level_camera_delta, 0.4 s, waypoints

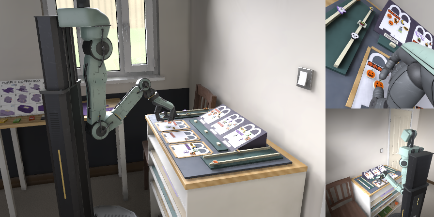R 8 593 1626, 0 100 0, 100 0 6, 9, tips 22 36 129, 24 75 131, 8 53 83, -13 50 74. Base. Camera 619, -1 30 95, 100 2 0

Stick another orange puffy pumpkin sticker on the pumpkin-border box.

R502515499500504500498t500501499i500497499m500500500r500500500 B500500500
